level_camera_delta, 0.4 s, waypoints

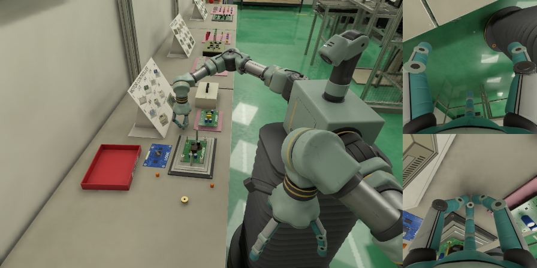R -89 799 1114, 0 100 0, 100 0 9, 7, tips 0 -11 146, 11 6 146, -10 6 146. L 184 512 311, 0 100 0, -7 0 100, 142, tips 0 82 147, 71 -41 147, -71 -41 147. Base. Camera 823, 1 61 79, 100 -1 0

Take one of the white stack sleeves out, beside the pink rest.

R500501500500500500507t500496500i503502501m496502501 L499500500500500500500 B500500500
